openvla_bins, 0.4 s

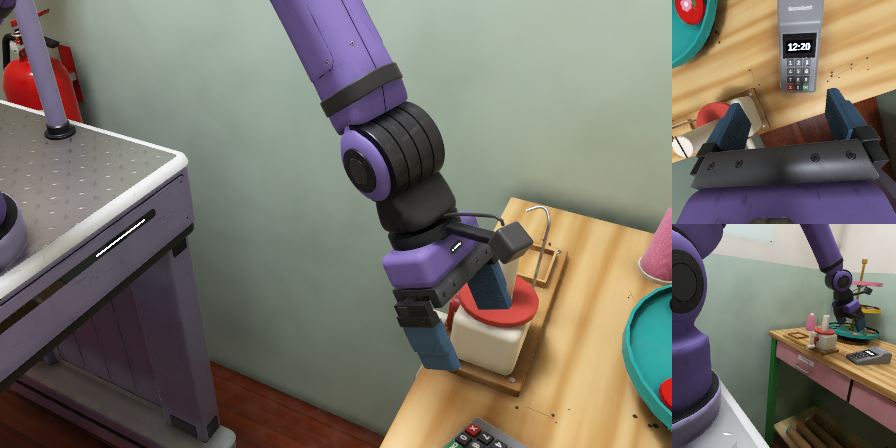R 128 100 612, 41 88 23, -63 46 -63, 94. Camera 600, 0 -81 -59

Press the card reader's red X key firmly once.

done
